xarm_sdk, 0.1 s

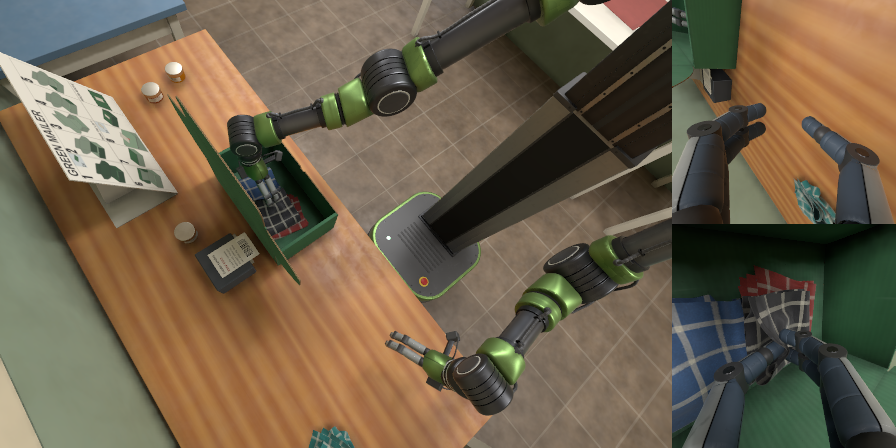R 615 -397 64, 1 61 -79, 2 79 61, 0, tips 0 -7 146, 12 3 148, -12 5 147. L 589 126 143, 23 -63 -74, -25 70 -67, 39, tips 0 29 146, 12 -28 146, -12 -28 147. Base. Camera 765 -52 934, -28 -19 -94, -79 60 12
right.set_servo_cartesian([615.1, -396.5, 64.1, 142.1, -0.3, 178.8])
right.set_gripper_position(0)
right.move_thumb(0.0, -7.4, 146.2)
right.move_index(11.5, 3.5, 147.7)
right.move_middle(-11.5, 5.2, 146.9)
left.set_servo_cartesian([588.6, 125.7, 142.9, -138.1, 0.0, -160.2])
left.set_gripper_position(265)
left.move_thumb(0.0, 28.7, 145.7)
left.move_index(11.5, -27.7, 146.5)
left.move_middle(-11.5, -27.7, 146.6)
base.move(0.0, 0.0, 0.0)

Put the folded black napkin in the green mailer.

right.set_servo_cartesian([615.4, -400.1, 62.6, 142.0, 0.1, 178.9])
right.set_gripper_position(2)
right.move_thumb(0.0, 4.1, 140.8)
right.move_index(11.5, -5.5, 143.3)
right.move_middle(-11.5, -2.3, 143.2)
left.set_servo_cartesian([588.6, 125.9, 142.9, -138.0, 0.0, -160.2])
left.set_gripper_position(266)
left.move_thumb(0.0, 28.8, 145.6)
left.move_index(11.5, -27.4, 146.4)
left.move_middle(-11.5, -27.6, 146.5)
base.move(0.1, -0.1, 0.0)
